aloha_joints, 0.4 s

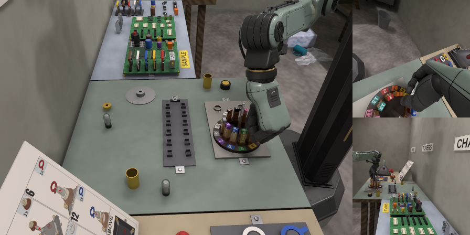R joints -57 14 83 18 -87 -72, 312 441 68, 23 -19 -95, -58 76 -29, 0, tips 27 28 150, 27 50 139, 7 43 87, -13 42 77. Torso joints 769. Camera 454 967 572, 9 -74 -66, -99 -12 1
[-0.990, 0.252, 1.446, 0.308, -1.521, -1.250, 0.00, 0.027, 0.028, 0.150, 0.027, 0.050, 0.139, 0.007, 0.043, 0.087, -0.013, 0.042, 0.077, 0.769]

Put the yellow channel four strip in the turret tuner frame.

[-0.989, 0.251, 1.429, 0.309, -1.504, -1.256, 0.00, 0.027, 0.036, 0.149, 0.026, 0.044, 0.135, 0.007, 0.043, 0.087, -0.013, 0.041, 0.077, 0.769]
